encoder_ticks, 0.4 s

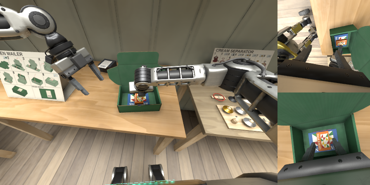R joints 79 22 -95 104 50 -80 84, 478 -30 107, 46 2 -89, 5 -100 0, 56. L joints 119 51 -116 106 128 -73 107, 397 162 254, -15 -37 -92, 89 -45 3, 77. Torso joints 415. Base. Head -3 48. Camera 119 -4 507, 67 -4 -74, -5 -100 0
2943,2297,961,3227,2615,1141,3009,56,3400,2633,726,3256,3505,1221,3270,77,415,0,0,2048,2013,2595

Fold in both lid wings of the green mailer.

3040,2497,1016,3282,2904,1219,2465,46,3307,2407,779,2897,3474,1021,2741,63,416,0,0,2048,2013,2595
